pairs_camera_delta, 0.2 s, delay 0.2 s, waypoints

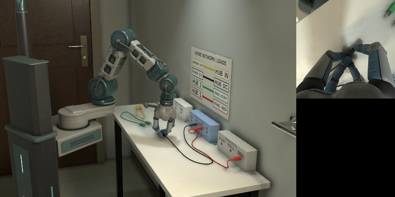R 70 169 1749, -9 90 42, 86 -14 48, 3, tips 0 -10 158, 47 0 158, 0 11 158, 8 0 142. Base. Camera 666, 0 -96 -28

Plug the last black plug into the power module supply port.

position x=-1 y=-19 z=-7 rotation rx=+6.1 ry=-1.1 rz=+3.8 grip=-2 thumb thumb_x=+0 thumb_y=+4 thumb_z=-1 index index_x=+1 index_y=+0 index_z=+0 middle middle_x=+0 middle_y=-8 middle_z=-3 ring ring_x=+0 ring_y=+0 ring_z=+0 | base forward=+0 left=+0 turn_left=+0.0
